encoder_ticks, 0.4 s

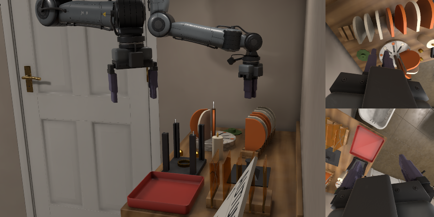R joints -39 -8 13 131 50 -92 -13, 160 -350 1120, 0 0 -100, -78 -62 0, 94. L joints -4 -2 2 87 18 -83 -52, 397 269 1006, 0 0 -100, -52 -86 0, 19. Torso joints 786. Base. Camera 542 -1247 1310, -31 92 -23, 95 31 -3
1604,1958,2192,3542,2612,998,1903,94,2003,2020,2073,3042,2257,1103,1458,19,786,0,0,2048

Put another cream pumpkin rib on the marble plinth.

1604,1956,2194,3541,2612,999,1900,94,2156,2003,2175,2843,2346,1170,1535,21,787,0,0,2048
